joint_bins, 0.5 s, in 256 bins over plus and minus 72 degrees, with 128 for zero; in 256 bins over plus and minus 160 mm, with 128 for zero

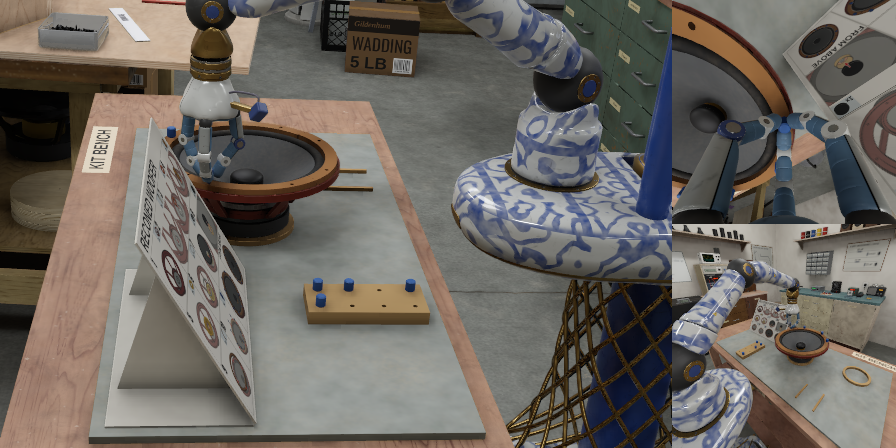R joints -23 51 -24 60 20 73 -19, 641 119 162, 0 1 -100, 94 34 0, 9, tips 0 -12 146, 11 6 146, -11 6 145. Torso joints 578. Base. Camera 660 1609 796, -13 -89 -43, -99 11 7

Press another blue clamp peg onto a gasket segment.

128 129 129 130 128 125 127 14 129 133 125 123 125 123 133 126 123 128 128 128 128
